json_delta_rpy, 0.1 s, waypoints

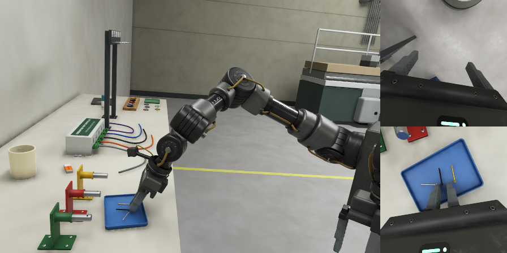R 590 -633 822, 30 -34 -89, -74 -67 1, 15. L 494 -71 917, 0 0 -100, 0 100 0, 110. Camera 1090 -66 1278, -76 -59 -27, -63 77 9

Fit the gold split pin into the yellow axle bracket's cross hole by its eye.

{"right": {"position": {"x": -0.4, "y": -0.8, "z": 1.2}, "rotation": {"roll": 0.3, "pitch": 0.4, "yaw": 0.7}}, "left": {"position": {"x": 0.0, "y": -0.2, "z": 0.2}}}
